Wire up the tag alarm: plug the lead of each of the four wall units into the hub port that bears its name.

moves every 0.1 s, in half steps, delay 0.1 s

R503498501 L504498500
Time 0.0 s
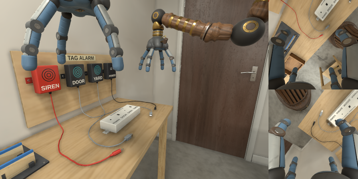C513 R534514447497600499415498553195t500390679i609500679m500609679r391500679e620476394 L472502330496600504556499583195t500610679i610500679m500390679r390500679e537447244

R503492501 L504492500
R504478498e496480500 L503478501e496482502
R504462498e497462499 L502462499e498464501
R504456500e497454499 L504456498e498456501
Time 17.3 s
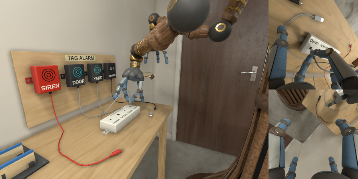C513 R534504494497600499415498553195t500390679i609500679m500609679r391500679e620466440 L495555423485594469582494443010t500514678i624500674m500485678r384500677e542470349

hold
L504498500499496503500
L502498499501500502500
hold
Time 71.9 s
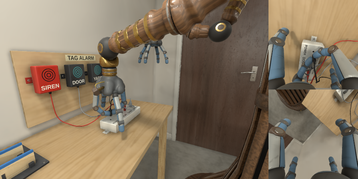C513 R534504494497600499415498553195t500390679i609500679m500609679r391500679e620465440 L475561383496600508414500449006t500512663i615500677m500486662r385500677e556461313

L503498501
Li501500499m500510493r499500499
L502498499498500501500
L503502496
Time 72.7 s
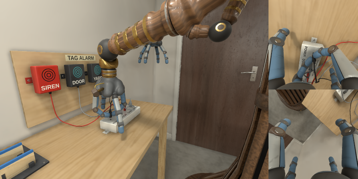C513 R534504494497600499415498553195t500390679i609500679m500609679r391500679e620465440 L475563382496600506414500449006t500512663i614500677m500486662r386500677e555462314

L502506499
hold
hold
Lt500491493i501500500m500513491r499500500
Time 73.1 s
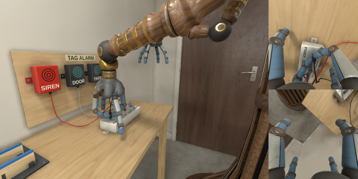C513 R534504494497600499415498553195t500390679i609500679m500609679r391500679e620465440 L475564382496600506414500449006t500512662i614500677m500486662r386500677e555462314

L504502500t500488490i502500500m500517487r498500500
L504504500t500486488m501521483
L504508498t500483485m501524479
L502510499t500481483i499500500m500527475r501500500
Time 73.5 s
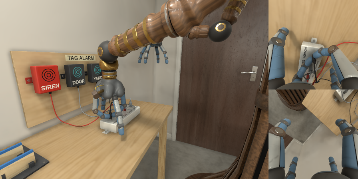C513 R534504494497600499415498553195t500390679i609500679m500609679r391500679e620465440 L475564382496600506414500449006t500512662i616500677m500486662r384500677e555462314

L502512499t500479481m500530472
L502514499t500478479m500533468
L502514499
L503516501
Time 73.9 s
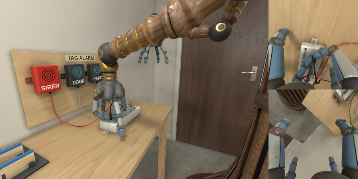C513 R534504494497600499415498553195t500390679i609500679m500609679r391500679e620465440 L475566382496600507414500449006t500512662i615500677m500486662r385500677e555462315

L503520501m500533467
hold
hold
L502514499
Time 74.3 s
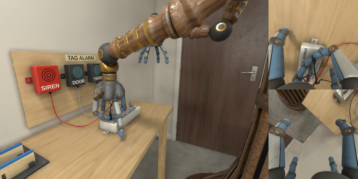C513 R534504494497600499415498553195t500390679i609500679m500609679r391500679e619465440 L475566382495600507414500449007t500512661i615500677m500486661r385500677e555462315

L503506501
L503500501
L503496501
hold
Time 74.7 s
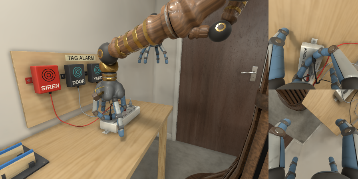C513 R534505494497600499415498553195t500390679i609500679m500609679r391500679e619465440 L475566382496600507414500449006t500512662i615500677m500486662r385500677e555462315

L503496501
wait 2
Lt500482484m500526476
Lt500494495m500510493
Lt500501500m500499500
Lt500502500
Lt500502500m500498500
Lt500502500m500498500
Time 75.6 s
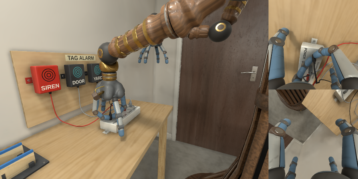C513 R534504494497600499415498553195t500390679i609500679m500609679r391500679e620465440 L475565382496600506414500449009t500514663i615500677m500485663r385500677e555462315

Lt500504500m500496500
hold
Lt500503500i509500496m500498500r491500496
L504498498i517500491r483500491
L504494498t500503500i517500490m500498500r483500490
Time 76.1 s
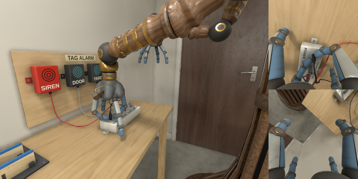C513 R534504494497600499415498553195t500390679i609500679m500609679r391500679e620465440 L475566382496600506414500449017t500518663i617500677m500481662r383500677e555462315

L506472495t500504500i516500489m500497500r484500489
L510446488498498501500i515500489r485500489
L519416475496494502500i512500491
L528396466497490508500r493500494
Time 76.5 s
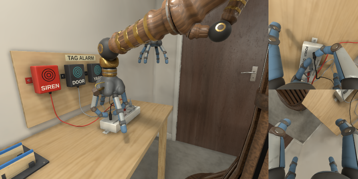C513 R534504494497600499415498553195t500390679i609500679m500609679r391500679e620465440 L475560381495600506415499448023t500522663i637500664m500479662r363500664e556461312

L535396467503478525500i504500497r496500497e552454416
L540410473511466539500t500503500m500497500e560436401
L541426480516464541500t500508500i501500499m500491500e573442417
L537436484519468538500t500512502m500486504e597464452
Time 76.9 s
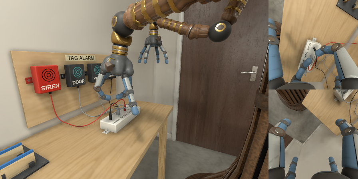C513 R534504494497600499415498553195t500390679i609500679m500609679r391500679e620466440 L481539374477597506426486435025t500523663i646500658m500478662r354500657e567451294

L532442489518470536500t500514508m500482511e615482481
L530444489519472535500t500515515i503500497m500483515
L528446489521474534500t500516512m500481512
L523454488519480529500t500517507m500482506
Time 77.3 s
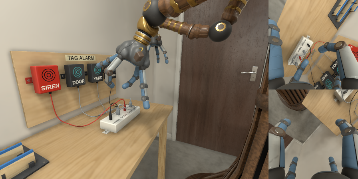C513 R534504494497600499415498553195t500390679i609500679m500609679r391500679e619465440 L487525371450586510448479417060t500539671i642500661m500460672r354500658e591445288

L521466492515486522500t500514502m500486502
L513480494509492513500
Lt500506500i504500496
L501500502501500502500
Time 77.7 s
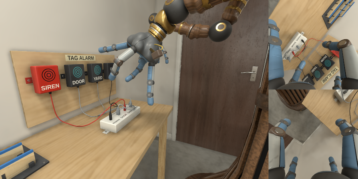C513 R534504494497600499415498553195t500390679i609500679m500609679r391500679e619465440 L490517369435575512462481410096t500557678i643500660m500442679r354500658e609442290

hold
L504498500
hold
hold
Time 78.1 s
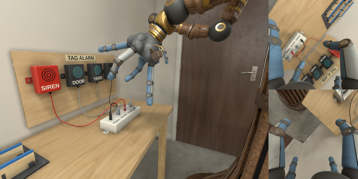C513 R534504494497600499415498553195t500390679i609500679m500609679r391500679e619465440 L490517369435575512462481410099t500560679i643500660m500441679r354500658e610442290

hold
hold
hold
hold
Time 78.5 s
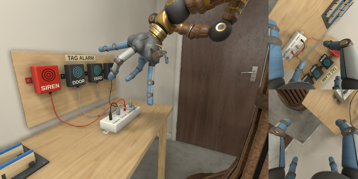C513 R534504494497600499415498553195t500390679i609500679m500609679r391500679e619465440 L490517369434575512462481410099t500560679i643500660m500441679r354500658e610442290

hold
hold
hold
hold
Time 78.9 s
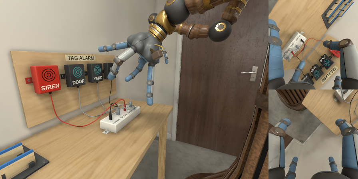C513 R534504494497600499415498553195t500390679i609500679m500609679r391500679e619465440 L490517369435575512462481410099t500560679i643500660m500441679r354500658e610442290

hold
hold
hold
hold
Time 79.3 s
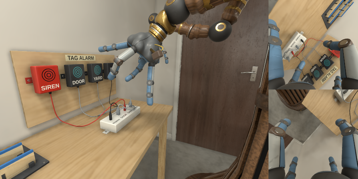C513 R534504494497600499415498553195t500390679i609500679m500609679r391500679e619465440 L490517369435575512462481410099t500560679i643500660m500441679r354500658e610442290

done
